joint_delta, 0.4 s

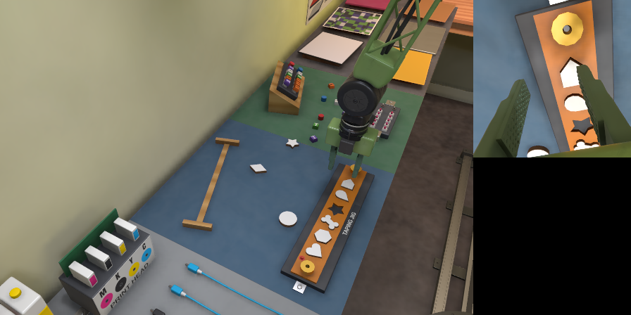R joints 2 27 138 -1 15 87, 575 -20 51, 0 0 -100, -100 -3 0, 52. Torso joints 602. Base. Camera 449 750 753, 37 -65 -67, -87 -50 -1

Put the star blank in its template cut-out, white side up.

R539529391507581435500 B500500500
